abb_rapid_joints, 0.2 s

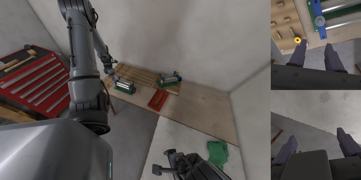R joints 135 0 -119 122 -43 25 -149, 319 24 243, 0 0 -100, 0 -100 0, 94. L joints 3 131 -91 104 -2 27 -60, 39 712 151, 1 0 -100, 52 -85 0, 42. Torso joints 643. Base. Head 82 52. Camera 171 74 753, 9 61 -79, 99 -14 0
T_ROB_R: MoveAbsJ [135.0,-0.3,-119.1,121.7,-42.7,24.8,-149.3], vmax, fine, tool0;
T_ROB_R: g_MoveTo 94.0;
T_ROB_L: MoveAbsJ [3.1,131.0,-90.7,104.3,-2.4,26.7,-60.0], vmax, fine, tool0;
T_ROB_L: g_MoveTo 42.3;
Set_torso [643.0];
Set_base [0.0,0.0,0.0];
Set_head [81.7,52.2];

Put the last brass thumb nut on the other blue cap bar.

T_ROB_L: MoveAbsJ [7.1,129.4,-97.9,100.8,-0.9,28.3,-54.9], vmax, fine, tool0;
Set_head [81.6,52.2];
